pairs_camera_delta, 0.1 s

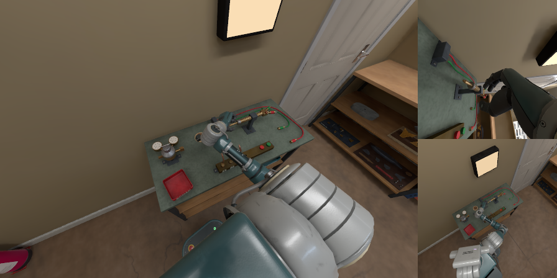R 124 -76 731, 67 18 72, -6 -95 30, 31, tips 15 24 124, 24 70 125, 6 70 125, -10 40 66, -22 39 60. Base. Head -35 55. Camera 751, 0 -57 -82

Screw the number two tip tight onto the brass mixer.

position x=-4 y=+17 z=-19 rotation rx=+2.9 ry=-2.9 rz=+8.1 grip=+1 thumb thumb_x=+0 thumb_y=-1 thumb_z=+0 middle middle_x=+0 middle_y=+0 middle_z=+0 ring ring_x=+0 ring_y=+0 ring_z=+0 little little_x=+0 little_y=+0 little_z=+0 | base forward=+0 left=+0 turn_left=+0.0
